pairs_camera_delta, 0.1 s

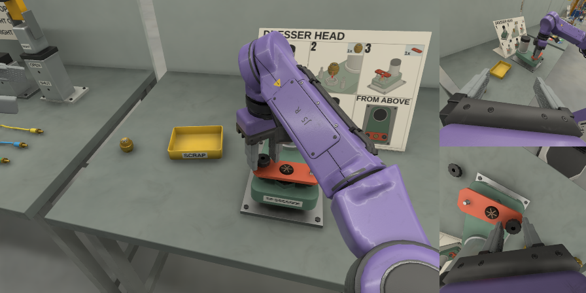R 90 24 568, 7 74 67, -92 31 -24, 40. L -357 -100 477, 88 1 47, 35 64 -68, 94. Base. Camera 1391, -7 -74 -67

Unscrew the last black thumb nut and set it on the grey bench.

R: position x=+0 y=+0 z=-1 rotation rx=-1.3 ry=-13.3 rz=-11.3 grip=-13 | L: position x=+0 y=+0 z=+0 | base forward=+0 left=+0 turn_left=+0.0
